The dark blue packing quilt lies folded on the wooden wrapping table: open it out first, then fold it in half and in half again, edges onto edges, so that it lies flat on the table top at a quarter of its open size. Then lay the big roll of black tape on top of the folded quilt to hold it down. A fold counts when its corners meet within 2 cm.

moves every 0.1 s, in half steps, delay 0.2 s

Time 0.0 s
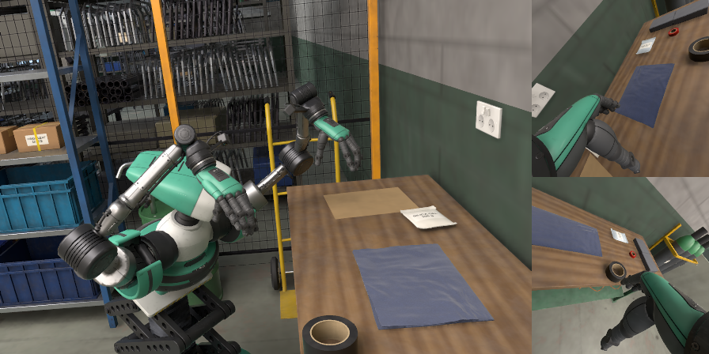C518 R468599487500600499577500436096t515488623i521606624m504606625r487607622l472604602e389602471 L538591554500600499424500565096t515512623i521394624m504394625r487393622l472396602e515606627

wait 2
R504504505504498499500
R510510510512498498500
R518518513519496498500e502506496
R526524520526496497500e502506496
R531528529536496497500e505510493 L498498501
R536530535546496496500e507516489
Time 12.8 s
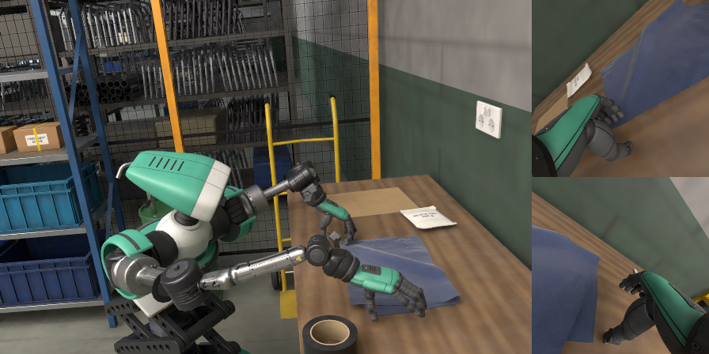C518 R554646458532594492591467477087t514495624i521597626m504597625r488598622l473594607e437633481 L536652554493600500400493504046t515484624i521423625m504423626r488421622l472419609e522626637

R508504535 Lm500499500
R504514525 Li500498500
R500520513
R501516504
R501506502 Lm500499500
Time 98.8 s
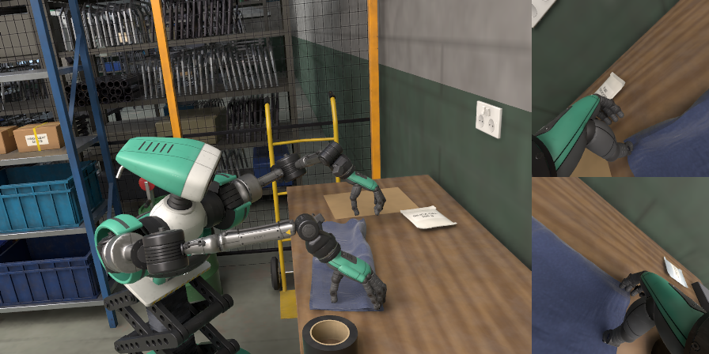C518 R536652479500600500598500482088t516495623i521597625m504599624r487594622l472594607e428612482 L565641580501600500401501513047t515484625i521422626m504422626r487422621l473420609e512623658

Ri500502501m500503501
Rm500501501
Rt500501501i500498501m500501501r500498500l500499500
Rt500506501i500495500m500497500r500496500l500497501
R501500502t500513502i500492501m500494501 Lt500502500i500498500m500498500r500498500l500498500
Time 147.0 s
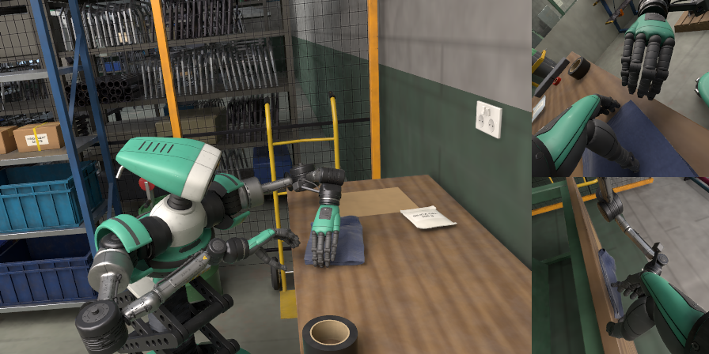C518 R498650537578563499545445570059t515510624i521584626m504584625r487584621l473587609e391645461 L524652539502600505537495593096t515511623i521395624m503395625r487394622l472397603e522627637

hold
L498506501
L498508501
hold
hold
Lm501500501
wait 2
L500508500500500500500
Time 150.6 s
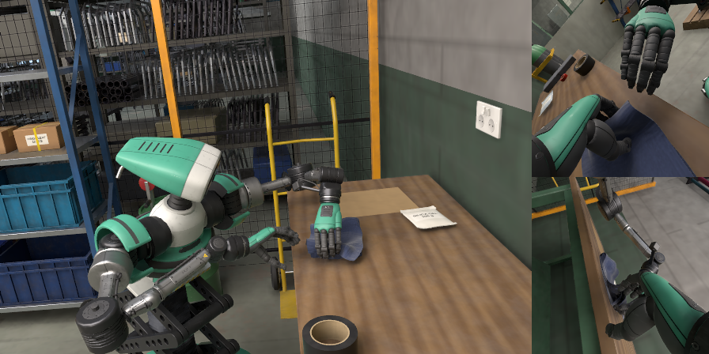C518 R498649539578563500543447574070t515505624i521590626m504589625r487590622l473590609e392641461 L526652543503600501532498595034t515478623i521430625m504427625r487433622l473432609e521629642

R515484532480476503500
R521488532483478504500l499502499
R522490534483478504500 Lr500501500
R525494534481478505500e543442527
R526494536481478505500e549462530
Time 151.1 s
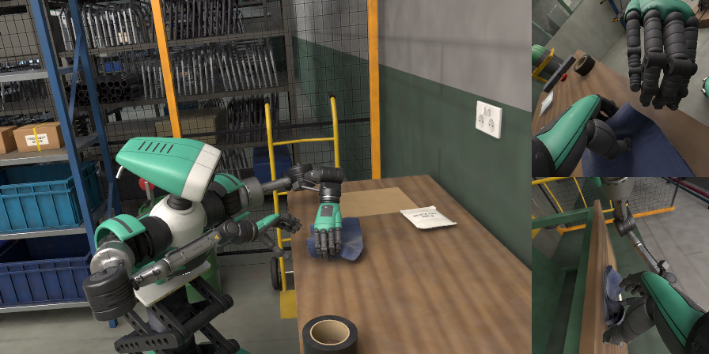C518 R501644547575566504527463589086t515496624i521597626m504597625r487597621l473597606e400623463 L526652543503600501532498595034t515478624i521430625m504427625r487433622l473432609e521629642

R525496534484480503500e547488524
R522498531486482501500
R516498520491488502500
hold
hold
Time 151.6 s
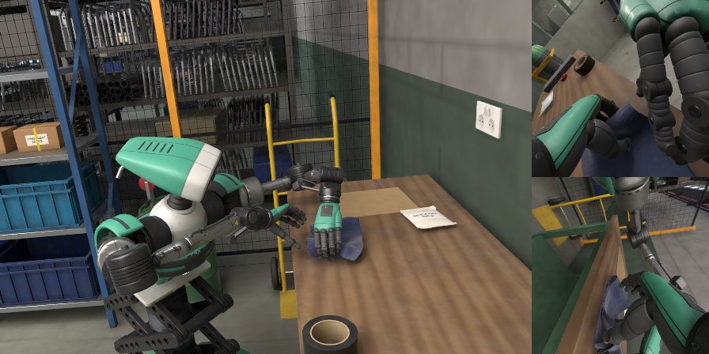C518 R508643556572569507511479597086t515496624i521597626m504597625r487597621l473596607e413615470 L526652543503600501532498595035t515478624i521431625m504427625r487434622l473432609e521629642

hold
R506508501
R511516501
R514520502
R518520503
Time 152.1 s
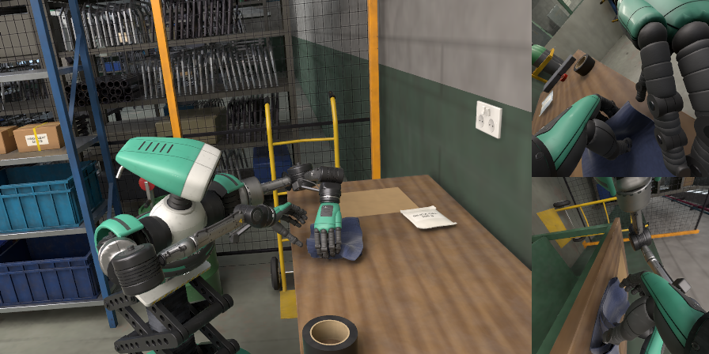C518 R509643557572569508509480598086t515496624i521597626m504597625r487597621l473596607e415616471 L526652543503600501532498595035t515479624i521431625m504427625r487434622l473432609e521629642

R524516504
R525512503
R524510501
R520510502
R511506501
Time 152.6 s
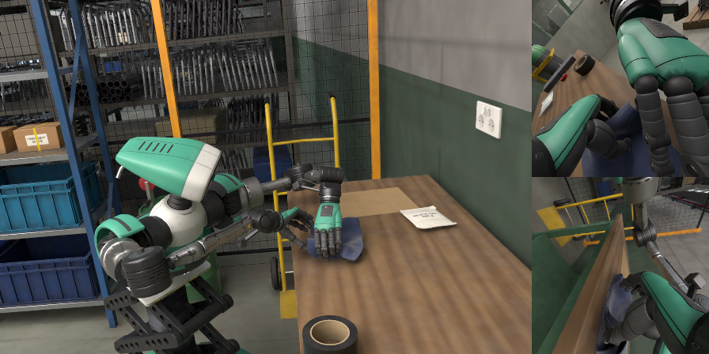C518 R514648558572569508509480598086t515496624i521597626m504597625r487597621l473596607e419619472 L526652543503600501532498595035t515478624i521431625m504427625r487434622l473432609e521629642

hold
hold
hold
R500502500
R500506500
R500508500
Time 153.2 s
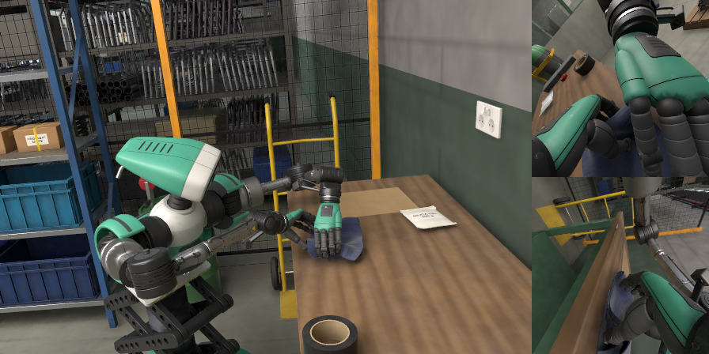C518 R517649558572569508509480598086t515496624i521597626m504597625r487597621l473596607e421620473 L526652543503600501532498595035t515479624i521431625m504427625r487434622l473432609e521629642

R501506502
R501506502
R500508500t501501500
hold
Rt503501500
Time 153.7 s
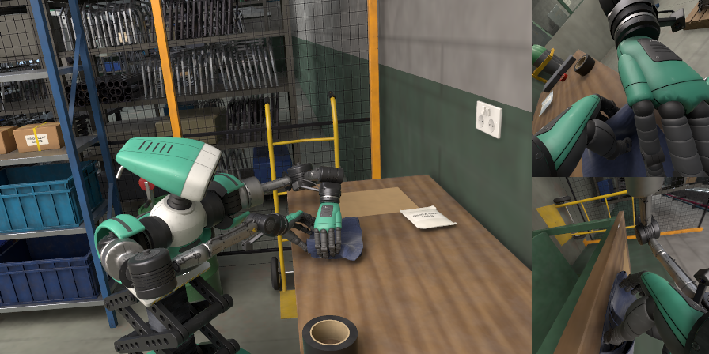C518 R517651558572569508509480598086t513496624i521597626m504597625r487597621l473596607e421621473 L526652543503600501532498595035t515479624i521431625m504427625r487434622l473432609e521629642

Rt504500501
Rt505500501
hold
Rt506500500
R502500499500500500500
Rt507500500
R501502502
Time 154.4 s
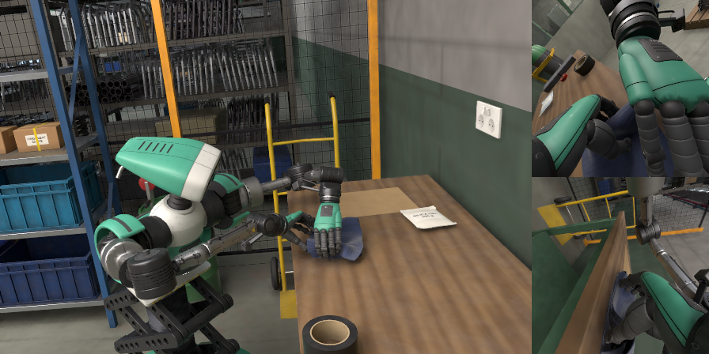C518 R516651558572569507509480598085t513497625i521597626m504597625r487597621l473596607e421620473 L526652543503600501532498595035t515479624i521431625m504427625r487434622l473432609e521629642

Rt505499500
Rt505498500i500502500m500502500r500502500l500503499
R500504500504500502500t505498500 Li500500501r500499500l500499500
R502506499508500501500t505498500 Lt500501500i500498500r500496500l500496500
R502506499510502500500t506498500 Li500497500m500500501r500494500l500494500
R502506499508502501500 Lt500502500i500496500m500499501r500493500l500493500
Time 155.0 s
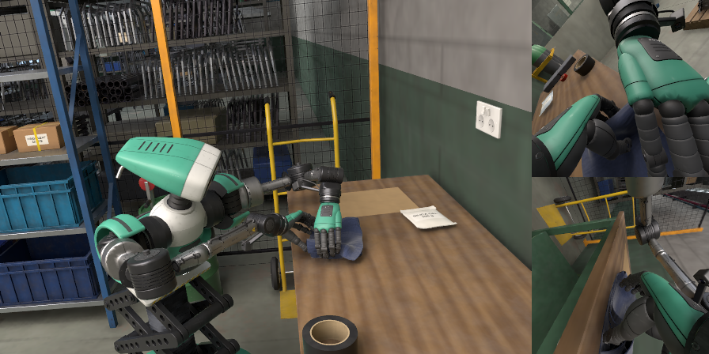C518 R517650558572569508509480597088t514496624i521599626m504599625r487599621l473598605e421621473 L526652543503600501532498595035t515478624i521430626m504427625r487433622l473431609e521629642

R502508499507500502500t507498500 L501506504t500508500i500491500m500494500r500490500l500490500
L501506507t500511500m500493500r500491500l500492500
R503508497t508498500 L501506507t501512501m500493500
Rt509498500 L501506507t501510501m500497500
Rt509498500 L501506507
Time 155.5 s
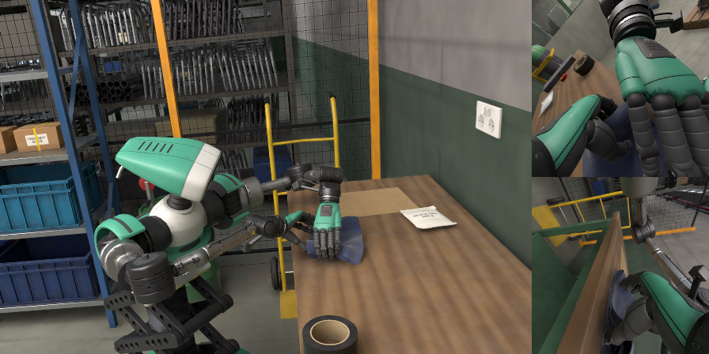C518 R516650558572568510509475596089t513495624i521599626m504599625r487599621l473599605e420623472 L525652544503600501532498595048t514484624i521421625m504421625r487420622l473418610e520629643

Rt509498500 L501506507t502505500
hold
Rt510497500 L501506504t502503500r500501500
Lt501495500i500502500m500501500r500506500l500505500
Lt501489500i500505500m500502500
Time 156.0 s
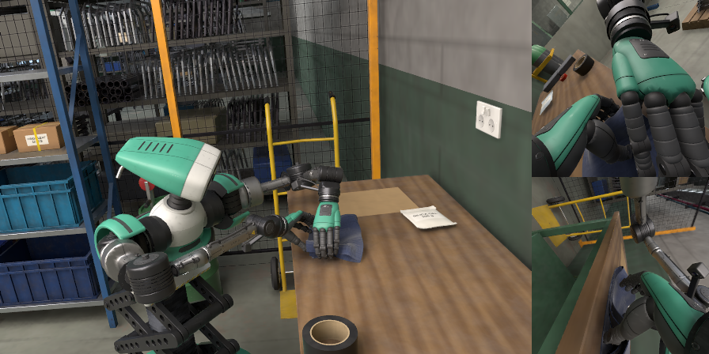C518 R517650558572568510509475596089t514495624i521599626m504599625r487599621l473599605e420623472 L525652545503600501532498595055t514490624i521420625m504419625r487419622l473418610e520629644

R502510499 Lt502486499i500506500m500503500
Rt510497499 Lt502489499r500503500l500502500
Li500503500m500503500r500504500l500504500
Lt501497500m500503500r500505500l500505500
Rt511498500 Lm500503500
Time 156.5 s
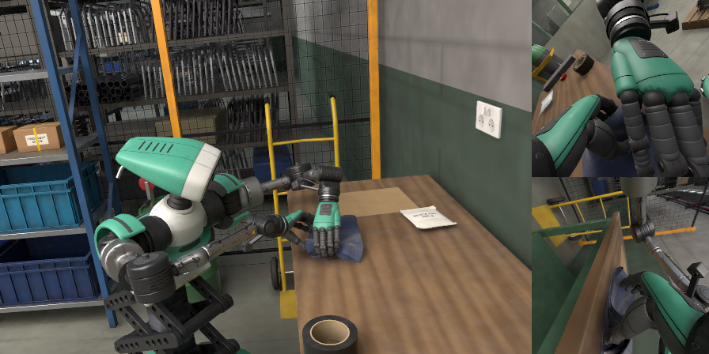C518 R517650558572568510509476597089t514495624i521599626m504599625r487599621l473599605e420623472 L525652545503600501532498595042t515481624i521425625m504422625r487425622l473423610e520629644

Lt501499500
Lr500502500l500502500
L502500499t501499500r500501500l499501500
L502480499501500502500t500505501i500495501m500495501r500494500l499494501
L503458500t500512501i500487501m500487501r501487501l499484500
Rt511498499 L509442505t500516500i500483500m500484500r501481500l500481498
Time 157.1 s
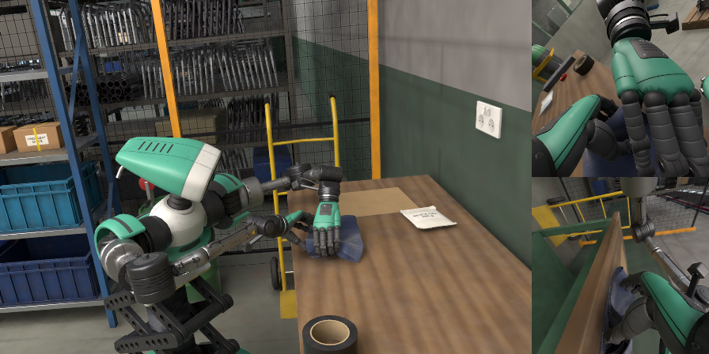C518 R517650558572568510509476597089t514495625i521599626m504599625r487599621l473599605e420623472 L525652545502600502532498595040t515481624i521426625m504425625r487430622l473428610e520629644

L517438512t500513500m500488499r500484499l501488498
Rt511497499 L529444523
L533454535503500500500l500497499
L536468548506498501500
L537478555507496499500e490490523
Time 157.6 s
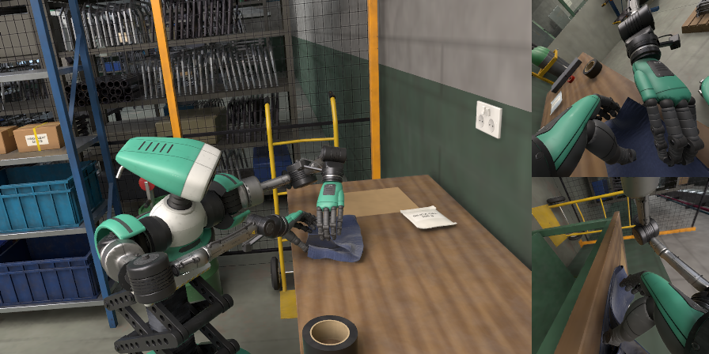C518 R517650558572568510509476597089t515495624i521599626m504599625r487599621l473599605e420623472 L529638548502600502532498595074t515498625i521409626m504409625r487409622l473409608e520625642

Rt511498500 L535486556509494498500
L532490559512492498500
Rt512498500 L530492560514492499500
L529494559513494497500
L524498552512494498500
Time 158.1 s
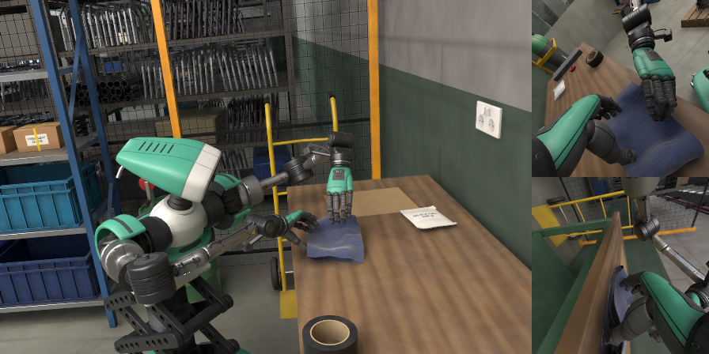C518 R517650558572568510509476597089t515495624i521599626m504599625r487599621l473599605e420623472 L539632565503599510527490596075t515498625i521408626m504409625r487408621l472407608e518624646

L518500542509494498500
L512500521504498499500
L504500505
hold
hold
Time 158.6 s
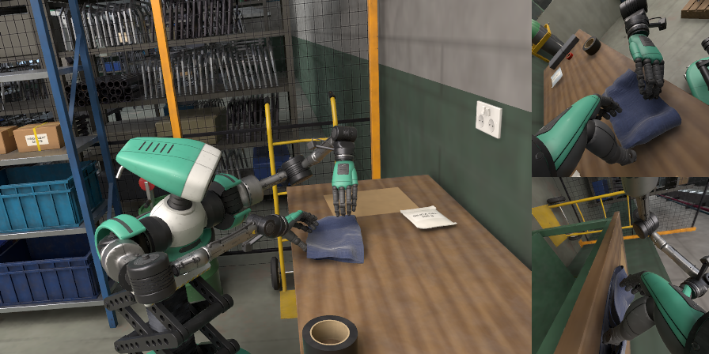C518 R517650558572568510509476597089t515495624i521599626m504599625r487599621l473599605e420623472 L544631575503598517523483596075t515498625i521408626m504409625r487408621l472407608e517624650

hold
hold
L502502499
L503502497
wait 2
L495506507
Rt512498500 L491514515
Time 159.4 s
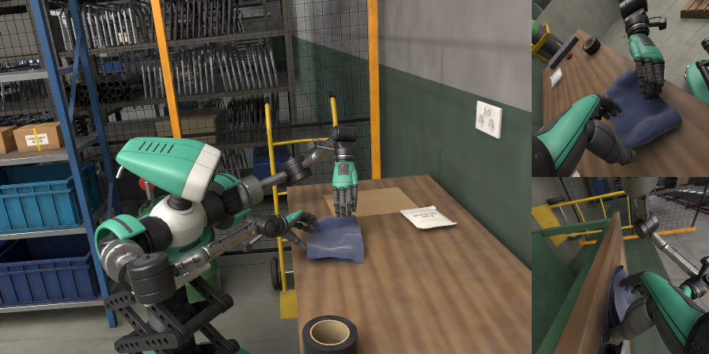C518 R517650558572568510509476597089t515495624i521599626m504599625r487599621l473599605e420623472 L544631575503598517523482596075t515498625i521408626m504409625r487408621l472407608e517624650

L491520520500498500500
Rt513497499 L490524523
L492524525
L494524525
L496522527
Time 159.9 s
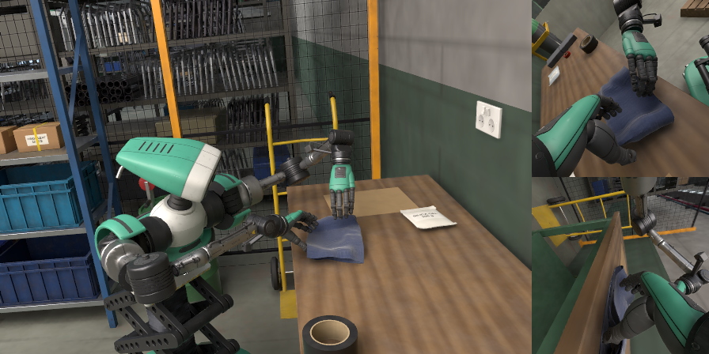C518 R517650558572568510509476597089t515495625i521599626m504599625r487599621l473599605e420623472 L542635579504598517522482596075t515498625i521408626m504409625r487408621l472407608e514626655

L498522527
L503520529
Rt512498500 L505520529
L505518529
L504516530
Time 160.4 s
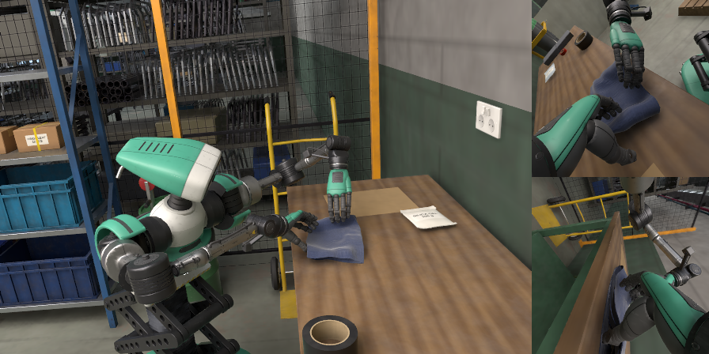C518 R517650558572568510509476597089t515495624i521599626m504599625r487599621l473599605e420623472 L541641586504598517522482596075t515498625i521408626m504409625r487408621l472407608e510629662

L504512527
L504510525
L503506513
L501502504
Rt512498499
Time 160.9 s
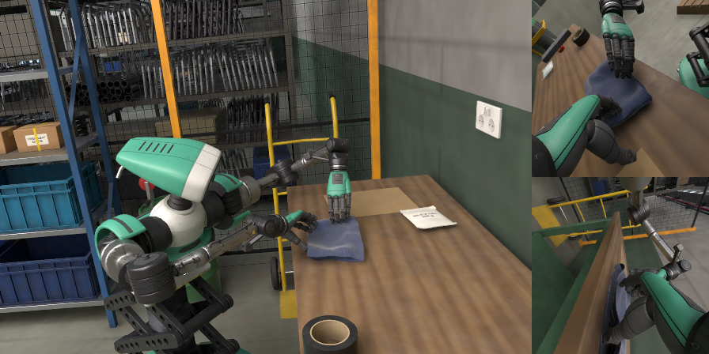C518 R517650558572568510509476597089t515495625i521599626m504599625r487599621l473599605e420623472 L542645594504598517522482596075t515498625i521408626m504408625r487408621l472407608e505631668

hold
Rt511498499 L502502499
L501508502
Rt511498500 L501514502
L503518503
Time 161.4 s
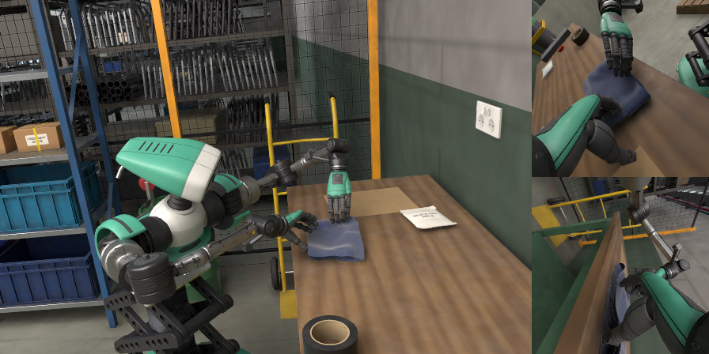C518 R517650558572568510509476597089t515495624i521599626m504599625r487599621l473599605e420623472 L542646595504598517522482596075t515498625i521408626m504408625r487408621l472407608e505631668

L501518504499500498500
Rt511498500
L500504500
hold
Lm500499501
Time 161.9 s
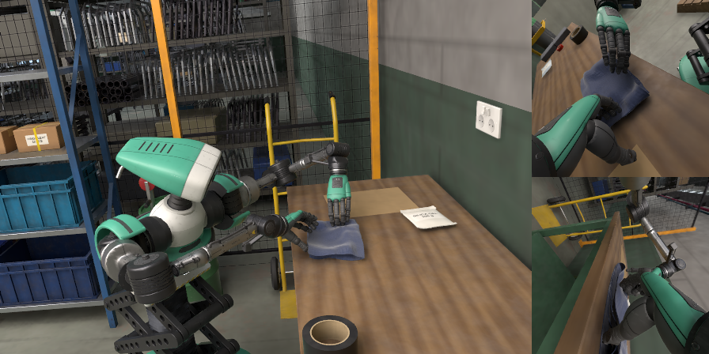C518 R517650558572568510509476597089t515495624i521599626m504599625r487599621l473599605e420623472 L542649595504599516522483596075t515498625i521408626m504409625r487408621l472407608e503632670

Rt511498500
hold
Lm501499500
Rt510498499 L503504500
Li501500500
L501504504
L502502509
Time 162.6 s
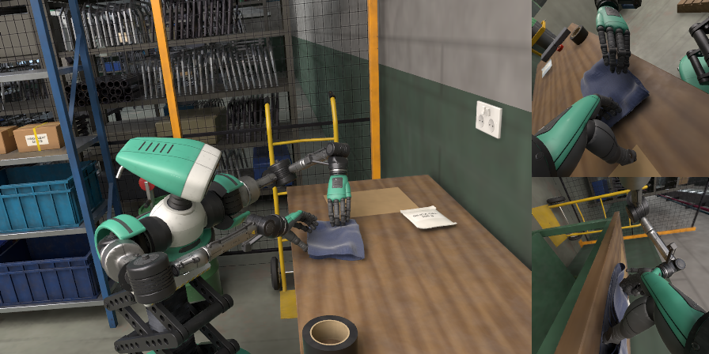C518 R517650558572568510509476597089t515495625i521599626m504599625r487599621l473599605e420623472 L542649595504599516522483596075t515498625i521408626m504408625r487408621l472407608e503632670

L502502512
L502502512
L500502510m499500500
L502500509
L503500510
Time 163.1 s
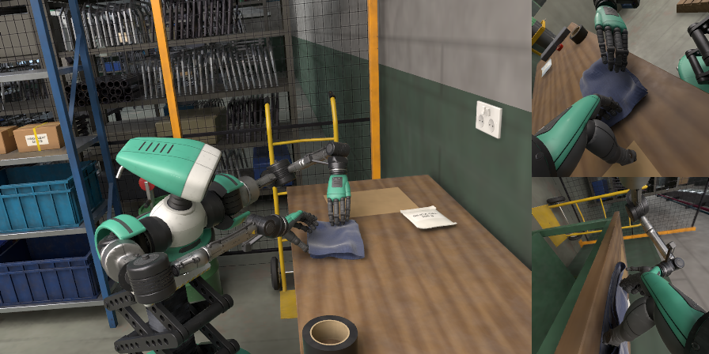C518 R517650558572568510509476597089t515495624i521599626m504599625r487599621l473599605e420623472 L542649597504599516522483596076t515498625i521408625m505407625r487408621l472407608e502632671

Rt509499500 L503502510
L501502507i499501500m500501500
hold
hold
hold
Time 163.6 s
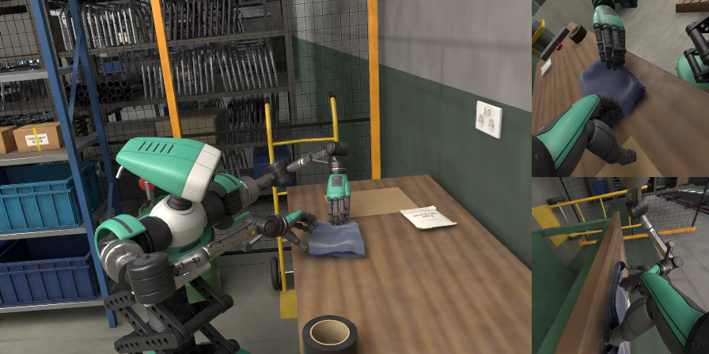C518 R517650558572568510509476597089t514495624i521599626m504599625r487599621l473599605e420623472 L542650600504599517522483596076t515498625i521408625m504408625r487408621l472407608e501632672

hold
L502502499
L502504499
L501506502
L502506509
L502504512
L503502513i501500500
L503502513
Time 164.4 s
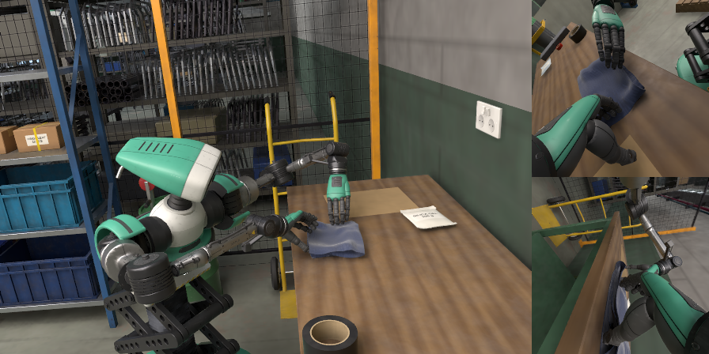C518 R517650558572568510509476597089t514495624i521599626m504599625r487599621l473599605e420623472 L543650601504599516522483596075t515498625i521408625m504408625r487408621l472407608e500632672

L503502513
L502502512
Rt510500501
hold
Rt510501501
